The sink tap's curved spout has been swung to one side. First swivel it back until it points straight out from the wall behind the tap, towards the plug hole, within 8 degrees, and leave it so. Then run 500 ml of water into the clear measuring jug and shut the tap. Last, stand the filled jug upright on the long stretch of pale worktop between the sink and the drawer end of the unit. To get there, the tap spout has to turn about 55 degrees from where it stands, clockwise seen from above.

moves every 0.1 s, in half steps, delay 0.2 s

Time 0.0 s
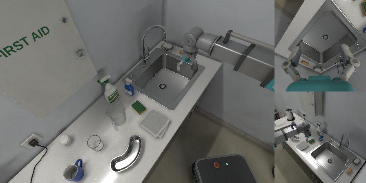C554 R550654393500600500401500489070e567605375

hold
R501500516500492504500
R501500542501478509500
R502498573501464516500
R503498596503452519500
R504496609507444522500
R505492614511444524500
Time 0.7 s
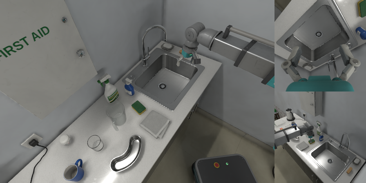C554 R551654404491600500405491469070e570605383

R505490614514444525500
R506490613515444523500
R505488611518444524500
R505486611521446525500
R506484613522446524500
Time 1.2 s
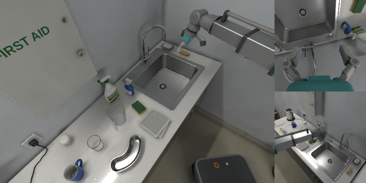C554 R552651436469595500438480425070e578605411

R508482612525448524500
R508482604526452521500
R508482593525458520500
R505484573520468516500
R505488552517478511500
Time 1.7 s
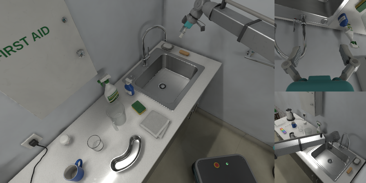C554 R553647465449586500484491402070e587605440

R502492529512486507500
R502496511
hold
hold
hold
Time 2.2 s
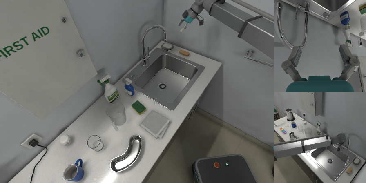C554 R554645475443582500500500400070e591605452

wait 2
R500510500e500510500
R500524500e500524500
R500540500e497536499
R500552500e496542500
R500556500e496544500
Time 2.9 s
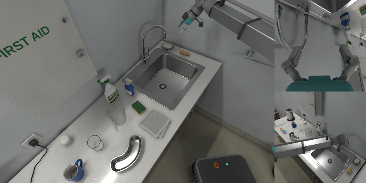C554 R554649475443582501499500400070e591607452

R500556500e496544500
R500552500e497544499
R500550500e500544500
R502550499e500544500
R502546499e502544499
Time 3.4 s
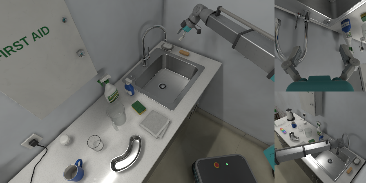C554 R554662475444583501499500400070e590620452

R500532500e504536500
R500514500
hold
hold
hold
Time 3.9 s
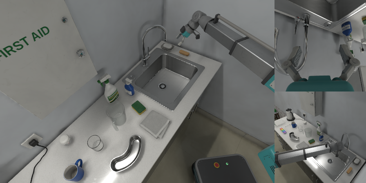C554 R554670476443582501499500400070e591630452

R498500504500500500490
R495498522501498502500
R492496546505496504500
R486496571508496505500
R483496587510494505500
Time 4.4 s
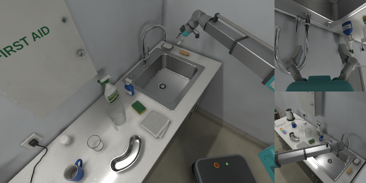C554 R554669479442581501500501400063e590629454

R483494595510492505500
R481492596510492505500
R474492593510494505500
R463492583510496505500
R451496553508496505500
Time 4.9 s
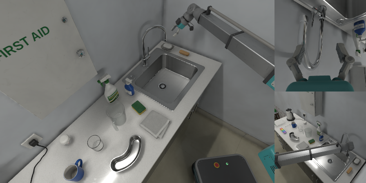C554 R549668503438578504507510401060e587629475

R440498522
R442498502
R447498496
R460498497
R470498498
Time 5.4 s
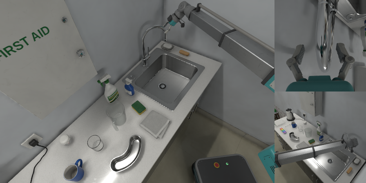C554 R534667513436577506509515401060e575630487

R483498496
hold
hold
hold
R500498500500500500460
hold
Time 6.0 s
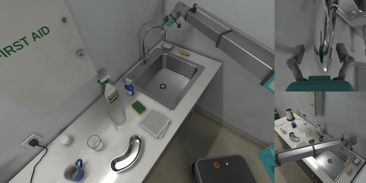C554 R529667512436577506508515401060e569630486

hold
hold
hold
hold
hold
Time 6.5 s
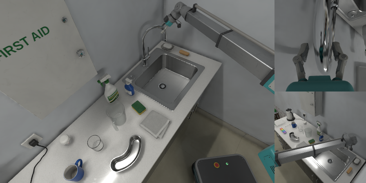C554 R529667512436577506508515401041e569630486

hold
R500498500500500500495
hold
hold
hold
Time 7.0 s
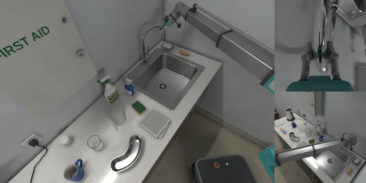C554 R529667512436577506509515401022e569630486

R501498497500502500500
R504498488500508500500
R507498474500518500500
R508498461500528500500
R507498452500534500500
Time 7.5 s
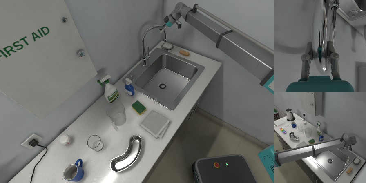C554 R529667511436577509504515401022e569630485

R504498447500538500500
R500498445500538500500
R496500446498538501500
R492500448497538499500
R488500448500536500500
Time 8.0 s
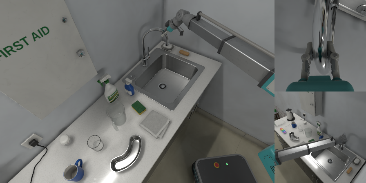C554 R531667497443576530472516405022e569630463

R485500450500536500500
R480500451500538500500
R478500452500536500500
R477500458500532500500
R480500465500528500500
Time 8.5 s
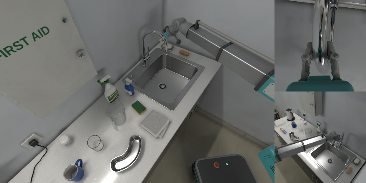C554 R527667483457576548440515421022e562630441

R484500475500522500500
R488500482500514500500
R493500490499506498500
hold
hold
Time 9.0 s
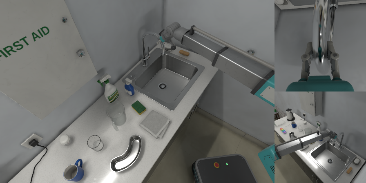C554 R523667476467576556425515436022e553630429

hold
R500500500500500500500
hold
hold
hold
R500500500500500500513
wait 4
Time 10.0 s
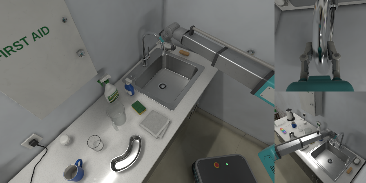C554 R523667476468577556425515436030e552630428

hold
R506500491
R524500470
R534498442500498500500
R529498412500494500500
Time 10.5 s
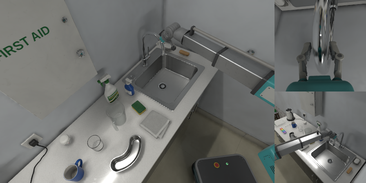C554 R524667475468577556425515436035e552630428

R506500396500490500500
R471500393498484501500
R443500397498480501500
R432500399498478501500
R432500399497478502500
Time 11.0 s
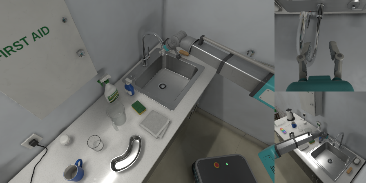C554 R524667449462577552431514429035e558630407

R434500398497480502500
R435500397497480502500
R435500397497478502500
R438498397497478502500
R440498396497478502500
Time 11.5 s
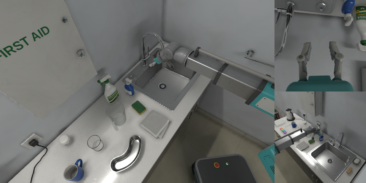C554 R506667421452577542446512417035e548630385

R439500394497478502500
R440500393497480502500
R440500393497480502500
R442500392497478502500
R444500391497478502500
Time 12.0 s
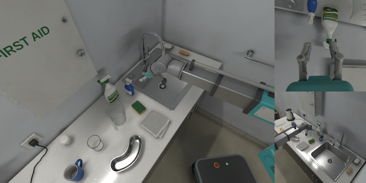C554 R489667392444577530463509407035e537629365

R445500393498478501500
R446500392498478501500
R446500392497480502500
R450500394497480502500
R457500404497482502500
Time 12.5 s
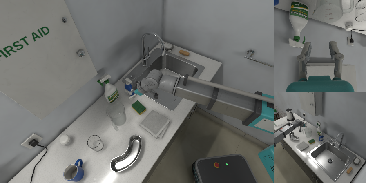C554 R474667362438577516483507402035e527629345

R463500421496484500500
R473500444497488499500
R484500465498492501500
R494498483
hold
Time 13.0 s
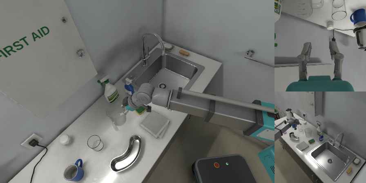C554 R464667340436577506496505400035e518630329

R501500502500500500500
hold
R500502500
R500508500
R500518500e500516500
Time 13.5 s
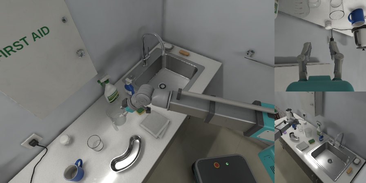C554 R464667339436577505497504400035e518630328

R500528500e500528500
R500538500e500536500
R500546500e498542501
R500554500e494544502
R500556500e494544502
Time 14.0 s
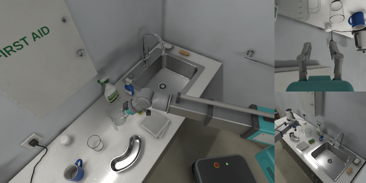C554 R464674339436577505497504400035e518636328

R500554500e496544500
R500552500e498544501
R500554500e498544501
R500552500e498544501
R500552500e500544500
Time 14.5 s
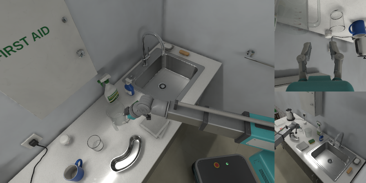C554 R464687339437578505498504400035e517648328

R501550502e500544500
R501554502e498544501
R500552500e498544501
R500554500e497544499
R500550500e500544500
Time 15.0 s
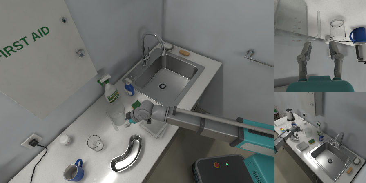C554 R464700339438578505497504400035e517661328

R500552500e500544500
R500552500e498544501
R500552500e498544501
R500550500e500544500
R500546500e502544499
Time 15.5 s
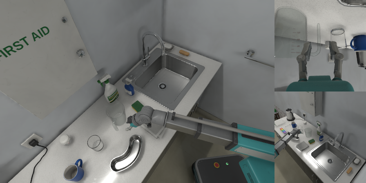C554 R464712339437578505497504400035e517673328

R500536500e504540500
R500522500e504524500
hold
hold
hold
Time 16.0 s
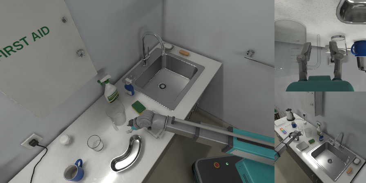C554 R464721339436577505497504400035e518684328

hold
R479500504500498500495
R456500509500496500500
R438502511500496500500
R434500509500496500500
R439500506
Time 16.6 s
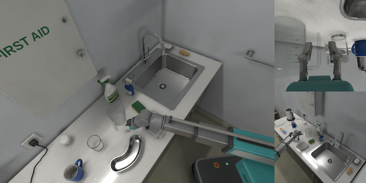C554 R459721340436577504499504400030e513684329

R450500504
R462500501
R473500499
R486500500
hold
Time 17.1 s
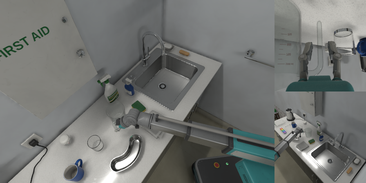C554 R444721342436577503501504400030e498684332

hold
hold
R500500500500500500470
hold
hold
hold
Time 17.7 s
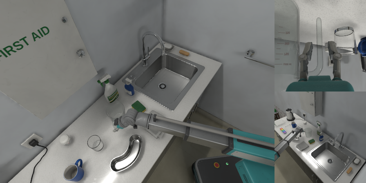C554 R442721342436577503501504400030e496684332

hold
hold
hold
hold
hold
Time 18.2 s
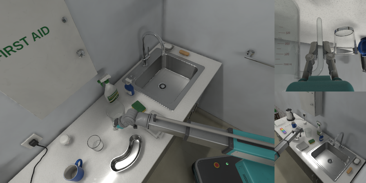C554 R442721342436577503500504400009e496684332

hold
R500494500
R500482500e500482500
R500464500e502468499
R502452499e502458499
R502450499e502454499
R500460500e500460500
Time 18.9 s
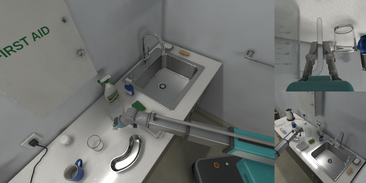C554 R442718342436577503501504400009e496680332

R500476500e500476500
hold
hold
R500500500
hold
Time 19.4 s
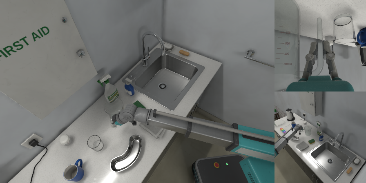C554 R442709341436577503501504400009e496672332

hold
R513498513503502501500
R527498528503504501500
R542498542500506500500
R551500553500510500500
R562500562502512499500
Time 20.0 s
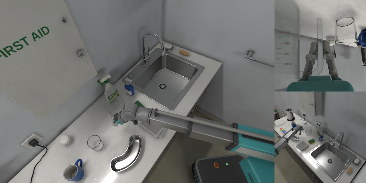C554 R445709344436577504499505400009e499672333

R569498570503514501500
R573498572501514502500
R572500575500514500500
R571500576502514499500
R568500575502514499500
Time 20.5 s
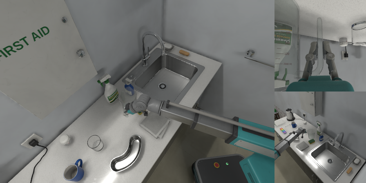C554 R462709362436576511488504401009e515672345

R566500576503514501500
R564500580503514501500
R561498582502514499500
R557498585502512499500
R552500588502512499500
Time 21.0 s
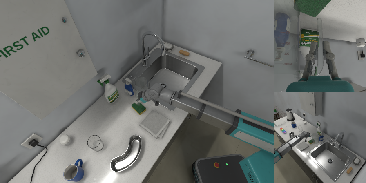C554 R480709383438576520475505403009e531672360

R549500590500514500500
R545500592501514502500
R542500594503514501500
R539500594502512499500
R538498595502512499500
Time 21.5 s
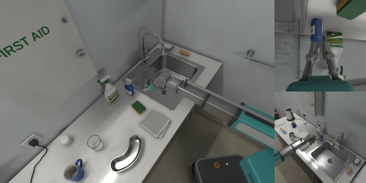C554 R494709407441576527463504407009e541672378

R538498595502514499500
R537498593502514499500
R534498585500512500500
R531498578500510500500
R526498566502508499500
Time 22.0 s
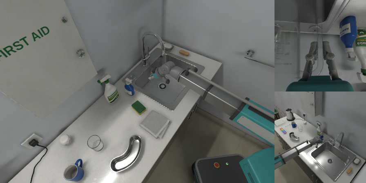C554 R505709434445576534452505412009e548672399

R523498554502508499500
R518498539502506499500
R512498526502504499500
R504500514
hold
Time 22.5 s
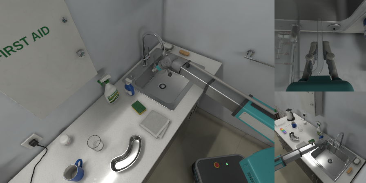C554 R511709451447576538446504416009e552672412

hold
hold
R502498499
hold
R502504499
R500514500e498514501
